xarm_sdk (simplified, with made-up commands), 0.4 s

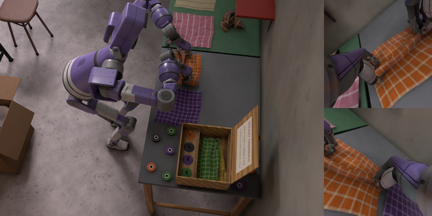R 481 70 815, 0 0 -100, 100 0 0, 0, tips 16 42 123, 21 56 125, 5 55 124, -13 52 122. L 451 246 797, -6 0 -100, -100 1 6, 30, tips 15 -29 124, 21 -88 125, 4 -60 126, -13 -57 122. Base. Camera 524 -1146 2583, -7 49 -87, 99 14 -1
right.set_servo_cartesian([480.9, 69.7, 814.8, -179.9, 0.1, 90.0])
right.set_gripper_position(0)
right.move_thumb(15.6, 42.3, 122.6)
right.move_index(20.8, 56.0, 124.9)
right.move_middle(4.5, 55.2, 124.2)
right.move_ring(-12.6, 51.9, 122.0)
left.set_servo_cartesian([450.6, 245.9, 796.7, 176.3, -0.2, -90.3])
left.set_gripper_position(267)
left.move_thumb(15.4, -28.8, 124.3)
left.move_index(20.9, -88.2, 125.0)
left.move_middle(4.2, -59.7, 125.5)
left.move_ring(-12.7, -56.7, 122.0)
base.move(0.0, 0.0, 0.0)

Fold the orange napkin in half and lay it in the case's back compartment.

right.set_servo_cartesian([481.2, 69.7, 814.5, -179.8, 0.1, 90.0])
right.move_thumb(15.9, 48.2, 120.5)
right.move_index(20.4, 50.3, 122.8)
right.move_middle(4.6, 54.2, 123.8)
right.move_ring(-12.6, 51.8, 122.0)
left.set_servo_cartesian([455.0, 246.7, 792.6, 176.6, 0.2, -90.1])
left.set_gripper_position(196)
left.move_thumb(15.0, -33.6, 124.3)
left.move_index(21.2, -88.4, 125.2)
left.move_middle(4.2, -51.2, 125.1)
left.move_ring(-12.7, -47.6, 121.1)
base.move(0.1, -0.2, 0.0)
